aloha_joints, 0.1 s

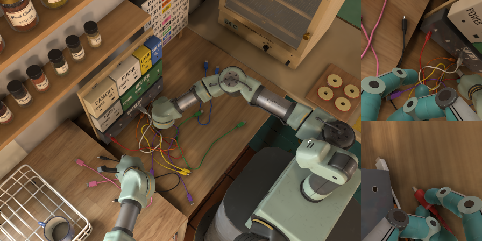R joints 88 2 -118 67 -147 98 92, 652 -108 17, 43 -48 -77, -51 57 -64, 21, tips 0 28 102, 13 6 146, -11 8 145. L joints 122 56 -124 125 -127 54 41, 536 218 198, 58 -27 -77, 70 -32 64, 21, tips 0 -28 100, 12 -7 146, -12 -7 147. Torso joints 383. Base. Camera 148 435 1333, 27 -36 -89, -77 -64 2
[2.122, 0.970, -2.169, 2.177, -2.223, 0.939, 0.718, 0.15, 0.000, -0.028, 0.100, 0.012, -0.007, 0.146, -0.012, -0.007, 0.147, 1.541, 0.043, -2.066, 1.173, -2.572, 1.718, 1.614, 0.15, 0.000, 0.028, 0.102, 0.013, 0.006, 0.146, -0.011, 0.008, 0.145, 0.383, 0.000, 0.000, 0.000]

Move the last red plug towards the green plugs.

[2.122, 0.970, -2.169, 2.178, -2.223, 0.939, 0.718, 0.15, 0.000, -0.028, 0.101, 0.011, -0.007, 0.146, -0.012, -0.007, 0.147, 1.557, 0.048, -2.064, 1.186, -2.564, 1.727, 1.607, 0.04, 0.000, 0.028, 0.102, 0.006, 0.005, 0.144, -0.004, 0.009, 0.143, 0.383, 0.000, 0.000, 0.000]
